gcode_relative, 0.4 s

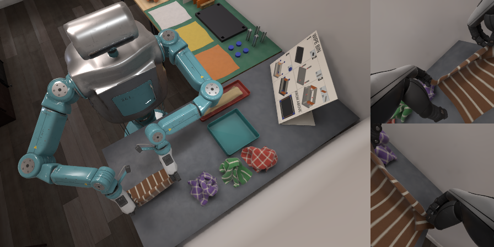R 555 -237 845, -7 0 -100, 100 1 -7, 0, tips 16 46 122, 22 57 125, 4 54 123. L 525 -25 884, -1 0 -100, -100 -1 1, 70, tips 15 -4 125, 21 -89 126, 5 -90 126. Base. Camera 757 -40 1781, -40 19 -90, 51 86 -5

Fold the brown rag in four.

T1 G91 G1 X28.5 Y-0.2 Z-5.4 A-0.4 B1.5 C0.0 S0.0
T2 G91 G1 X35.0 Y-0.1 Z-10.3 A0.0 B0.0 C0.0 S69.8
T2 M100 (index) 0.1 -0.4 -1.2
T2 M100 (middle) -1.1 0.5 -1.2
